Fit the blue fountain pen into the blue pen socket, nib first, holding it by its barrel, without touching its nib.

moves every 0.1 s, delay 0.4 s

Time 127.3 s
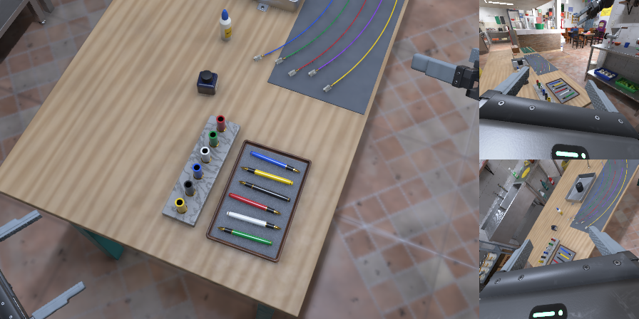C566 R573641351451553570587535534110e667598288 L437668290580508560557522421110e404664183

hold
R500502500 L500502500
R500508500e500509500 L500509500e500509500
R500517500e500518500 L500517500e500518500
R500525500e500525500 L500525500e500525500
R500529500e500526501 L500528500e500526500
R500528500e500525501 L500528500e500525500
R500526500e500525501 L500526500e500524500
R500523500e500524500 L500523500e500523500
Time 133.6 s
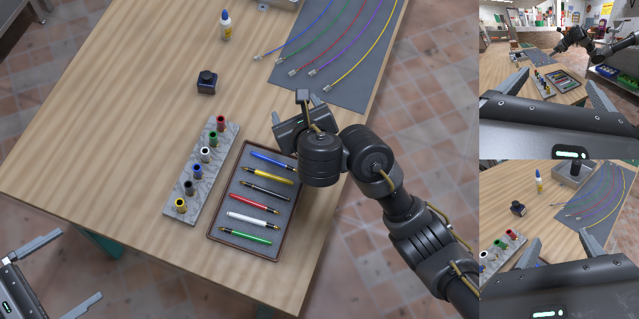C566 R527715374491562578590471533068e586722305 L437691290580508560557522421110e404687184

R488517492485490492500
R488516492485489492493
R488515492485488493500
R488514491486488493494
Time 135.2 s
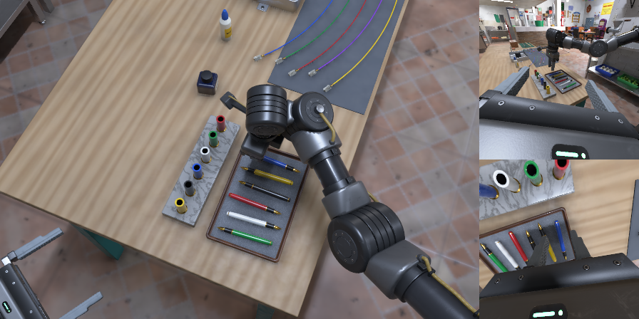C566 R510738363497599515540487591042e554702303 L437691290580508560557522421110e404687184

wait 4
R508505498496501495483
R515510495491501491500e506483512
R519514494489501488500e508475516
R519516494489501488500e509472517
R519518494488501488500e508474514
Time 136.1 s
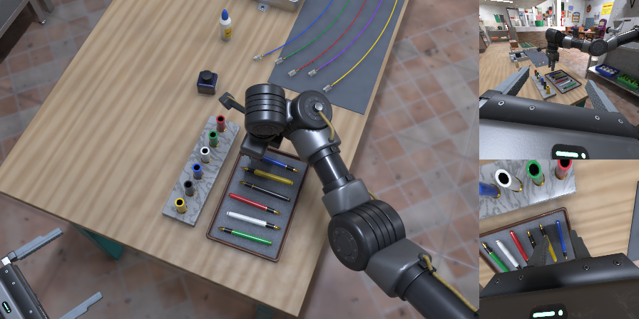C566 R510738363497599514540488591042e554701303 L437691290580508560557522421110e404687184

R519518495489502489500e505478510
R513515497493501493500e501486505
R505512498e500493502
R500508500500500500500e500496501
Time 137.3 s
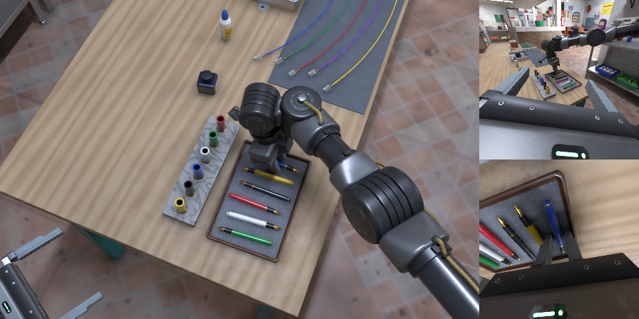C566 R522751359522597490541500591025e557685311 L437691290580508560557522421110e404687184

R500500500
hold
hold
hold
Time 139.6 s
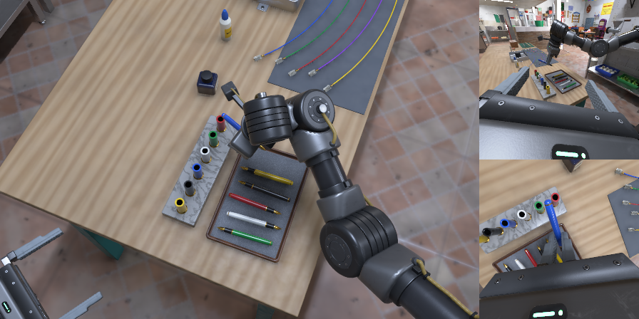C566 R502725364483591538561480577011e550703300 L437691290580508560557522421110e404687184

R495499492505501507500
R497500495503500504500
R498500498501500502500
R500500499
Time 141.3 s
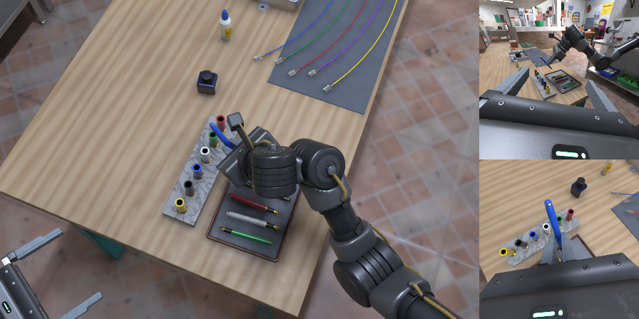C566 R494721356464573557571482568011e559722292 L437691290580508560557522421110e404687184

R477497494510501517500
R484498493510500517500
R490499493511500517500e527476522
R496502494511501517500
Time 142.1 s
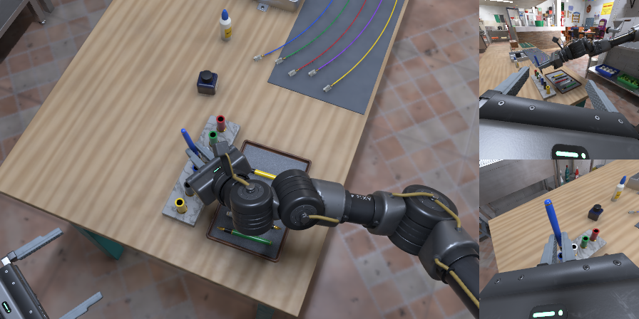C566 R476719353446541573578493562011e582708313 L437691290580508560557522421110e404687184

R499510499
R500511500
R500511500
R500511500
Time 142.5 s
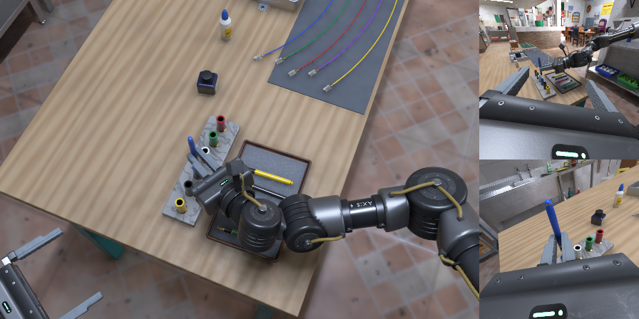C566 R476721352441525577579500561011e585701317 L437691290580508560557522421110e404687184

R500510499
R500509500
R500509500
R500508500
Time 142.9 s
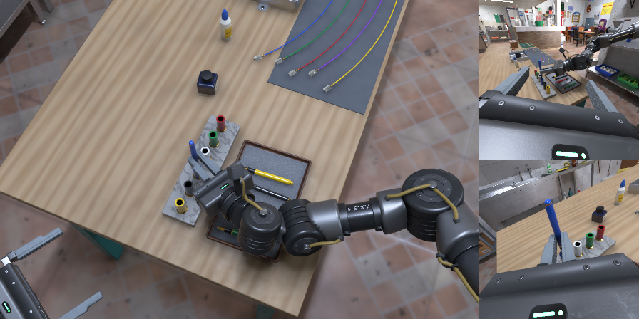C566 R476725352441524577579500561011e584702317 L437690290580508560557522421110e404687184

R501508500
R501508500
R500508500
R500506500
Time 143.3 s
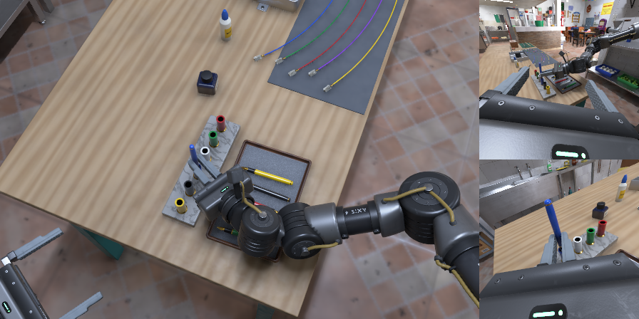C566 R476729352441524577579500561011e583703316 L437690290580508560557522421110e404687184

R500505500
R500504500
R500503500
hold
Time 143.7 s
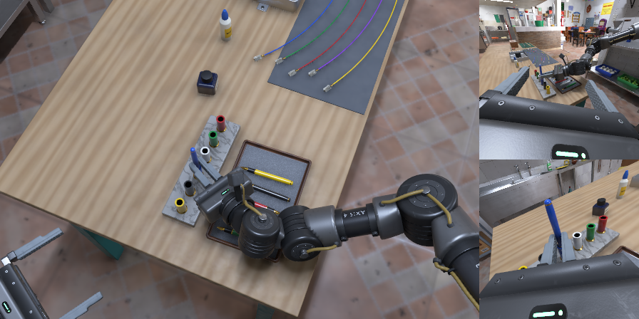C566 R476733352441524577579500561011e583704315 L437691290580508560557522421110e404687183

hold
R500502500
R500501500499500499524
hold
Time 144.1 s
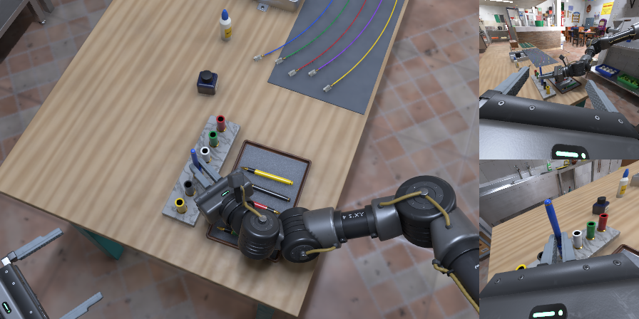C566 R476734352441524577579500561011e583705315 L437690290580508560557522421110e404687184

hold
hold
R500499500
hold
R501499499
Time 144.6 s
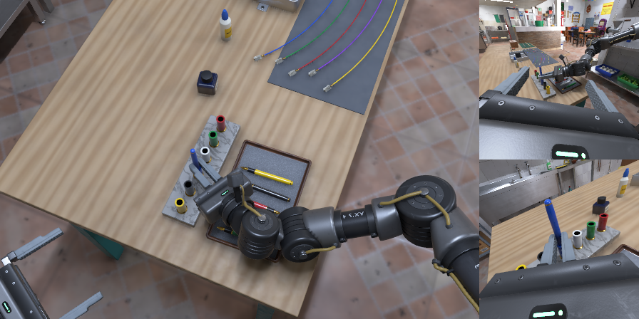C566 R476734352441525577579500561018e583705315 L437691290580508560557522421110e404687184

R503497497
R506493493
R509488488
R513485483
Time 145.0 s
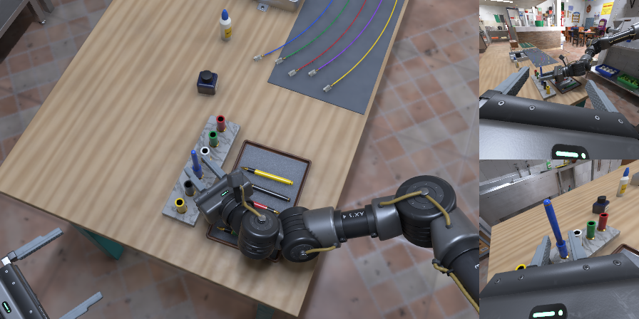C566 R476734352441525577579500561035e583705315 L437690290580508560557522421110e404687184

R516480479
R519476475
R520474474
R519476474
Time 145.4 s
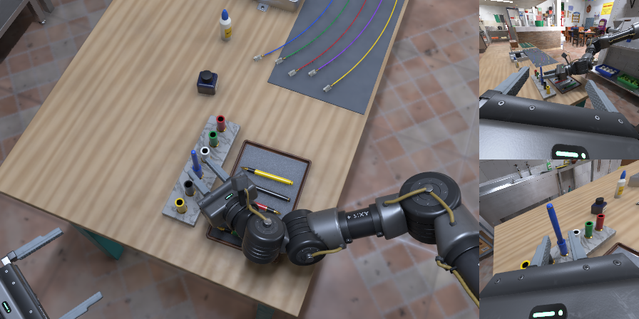C566 R479731348441525577579500561035e585703316 L437691290580508560557522421110e404687184

R516480479
R512485485e479460506
R506492493e483475503
Re491489501
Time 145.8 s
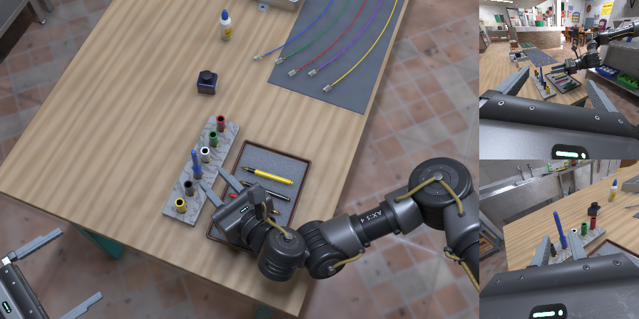C566 R486721338441525577579500561035e587696320 L437690290580508560557522421110e404687184

R501500500
hold
hold
hold
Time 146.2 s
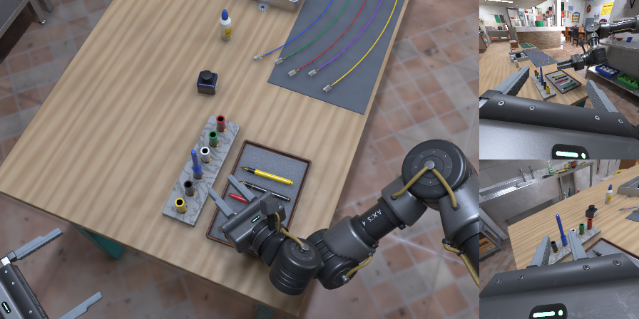C566 R490716333441525577579500561035e582681322 L437690290580507560557522421110e404687184

hold
hold
hold
hold
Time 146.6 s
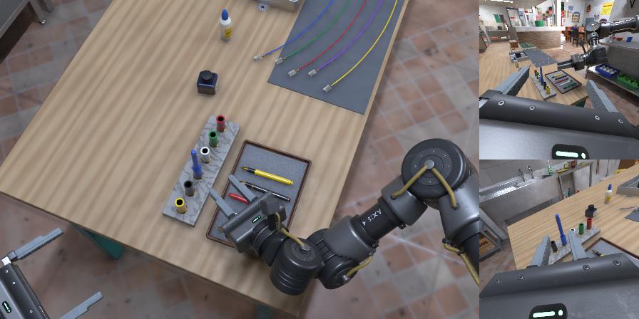C566 R491716333441525577579500561035e581681322 L437691290580508560557522421110e404686184

hold
hold
hold
hold
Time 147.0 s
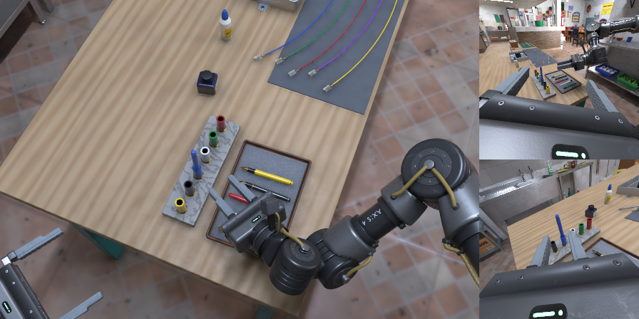C566 R491716333441525577579500561035e581681322 L437691290580508560557522421110e404686184

hold
hold
hold
hold
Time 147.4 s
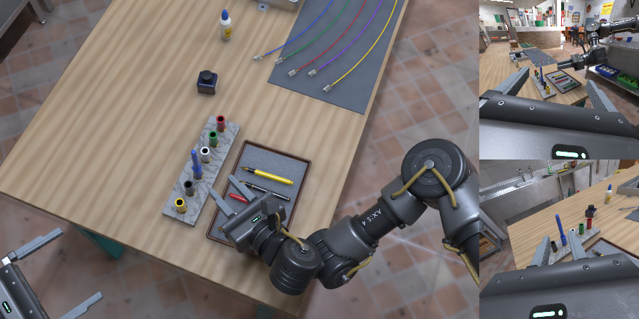C566 R491716333441525577579500561035e581681322 L437691290580508560557522421110e404686184

done
